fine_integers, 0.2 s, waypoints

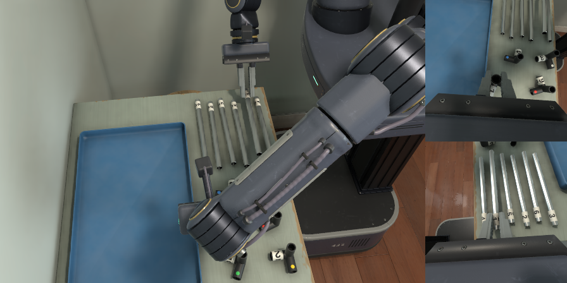R 355 73 39, 1 66 -76, 100 -2 0, 12. L 490 403 85, 0 -57 -82, -100 -1 0, 17. Camera 529 776 811, -7 -59 -81, -99 12 0
35547,7251,3907,-18257,-17906,-6811,1165,49025,40345,8455,18834,-18647,5898,1698

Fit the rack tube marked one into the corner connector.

35836,7310,6254,-18247,-17914,-6836,49,49479,39556,10249,20849,-16855,6531,0
